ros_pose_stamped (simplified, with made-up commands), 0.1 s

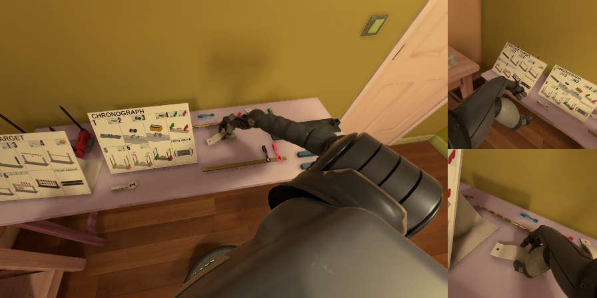R 537 -398 51, 15 45 -88, 95 -32 0, 18, tips 15 24 124, 15 70 125, 6 43 68, -10 40 60, -21 39 55. L 428 332 277, 20 -79 -58, -97 -25 1, 38, tips 15 -20 124, 24 -73 126, 6 -73 125, -10 -40 66, -21 -39 59. Base. Head -40 54. Camera 106 -47 710, 44 -37 -81, -64 -76 0
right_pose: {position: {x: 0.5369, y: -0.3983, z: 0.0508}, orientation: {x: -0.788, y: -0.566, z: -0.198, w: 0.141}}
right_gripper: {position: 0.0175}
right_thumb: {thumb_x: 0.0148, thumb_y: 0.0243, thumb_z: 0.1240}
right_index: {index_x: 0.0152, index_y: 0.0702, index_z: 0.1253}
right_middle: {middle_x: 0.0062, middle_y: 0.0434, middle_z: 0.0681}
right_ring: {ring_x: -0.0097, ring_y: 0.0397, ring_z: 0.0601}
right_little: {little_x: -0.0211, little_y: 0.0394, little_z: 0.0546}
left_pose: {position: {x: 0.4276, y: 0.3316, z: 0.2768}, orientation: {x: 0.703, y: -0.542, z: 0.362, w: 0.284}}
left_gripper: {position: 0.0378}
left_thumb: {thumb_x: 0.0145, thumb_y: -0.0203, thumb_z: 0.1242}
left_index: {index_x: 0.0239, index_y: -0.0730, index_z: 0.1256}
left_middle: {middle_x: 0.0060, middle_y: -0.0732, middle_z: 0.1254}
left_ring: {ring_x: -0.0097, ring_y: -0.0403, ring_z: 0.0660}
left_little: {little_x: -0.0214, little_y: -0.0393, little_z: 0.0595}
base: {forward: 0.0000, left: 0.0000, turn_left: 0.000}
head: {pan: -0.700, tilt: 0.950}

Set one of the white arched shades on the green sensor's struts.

right_pose: {position: {x: 0.5370, y: -0.3982, z: 0.0527}, orientation: {x: -0.787, y: -0.566, z: -0.198, w: 0.141}}
right_gripper: {position: 0.0029}
right_thumb: {thumb_x: 0.0152, thumb_y: 0.0326, thumb_z: 0.1228}
right_index: {index_x: 0.0161, index_y: 0.0620, index_z: 0.1237}
right_middle: {middle_x: 0.0063, middle_y: 0.0435, middle_z: 0.0651}
right_ring: {ring_x: -0.0097, ring_y: 0.0408, ring_z: 0.0571}
right_little: {little_x: -0.0211, little_y: 0.0404, little_z: 0.0526}
left_pose: {position: {x: 0.4276, y: 0.3315, z: 0.2768}, orientation: {x: 0.703, y: -0.542, z: 0.362, w: 0.284}}
left_gripper: {position: 0.0379}
left_thumb: {thumb_x: 0.0142, thumb_y: -0.0196, thumb_z: 0.1242}
left_index: {index_x: 0.0239, index_y: -0.0730, index_z: 0.1255}
left_middle: {middle_x: 0.0058, middle_y: -0.0732, middle_z: 0.1255}
left_ring: {ring_x: -0.0098, ring_y: -0.0405, ring_z: 0.0660}
left_little: {little_x: -0.0212, little_y: -0.0393, little_z: 0.0591}
base: {forward: 0.0002, left: 0.0000, turn_left: 0.000}
